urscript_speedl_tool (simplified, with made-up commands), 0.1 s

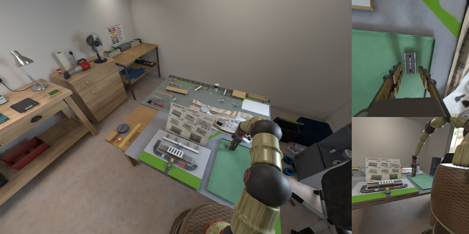R 504 1004 569, -1 100 0, 32 0 95, 49. Base. Camera 1051, 0 74 68, 100 0 0

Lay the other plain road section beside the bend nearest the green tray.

speedl(in_tool([0.004, -0.003, 0.021, 0.00, 0.00, 0.00]), a=5)
rq_move(161)
set_base([0.000, 0.000, 0.00])
